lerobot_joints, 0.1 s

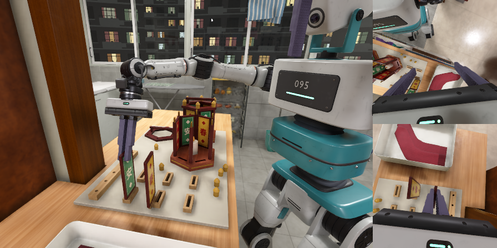R joints 100 14 -103 45 -63 70 -35, 670 -75 164, 19 36 -92, 88 -47 0, 7. L joints 160 36 -116 90 -35 110 -129, 330 200 455, 0 0 -100, 0 100 0, 128. Torso joints 366. Base. Camera 645 440 442, -28 -90 -34, -95 30 1
{"right_j1.pos": 100.0, "right_j2.pos": 14.4, "right_j3.pos": -103.0, "right_j4.pos": 45.4, "right_j5.pos": -62.5, "right_j6.pos": 69.6, "right_j7.pos": -34.8, "right_grip.pos": 6, "left_j1.pos": 160.3, "left_j2.pos": 35.6, "left_j3.pos": -116.2, "left_j4.pos": 89.8, "left_j5.pos": -35.4, "left_j6.pos": 110.2, "left_j7.pos": -129.1, "left_grip.pos": 100, "t1.pos": 365.6, "forward.pos": 0.0, "left.pos": 0.0, "turn_left.pos": 0.0}

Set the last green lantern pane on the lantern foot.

{"right_j1.pos": 100.6, "right_j2.pos": 14.3, "right_j3.pos": -102.8, "right_j4.pos": 45.2, "right_j5.pos": -62.4, "right_j6.pos": 70.3, "right_j7.pos": -34.8, "right_grip.pos": 0, "left_j1.pos": 160.4, "left_j2.pos": 35.7, "left_j3.pos": -116.2, "left_j4.pos": 89.8, "left_j5.pos": -35.4, "left_j6.pos": 110.2, "left_j7.pos": -129.1, "left_grip.pos": 100, "t1.pos": 365.7, "forward.pos": 0.1, "left.pos": 0.0, "turn_left.pos": 0.0}
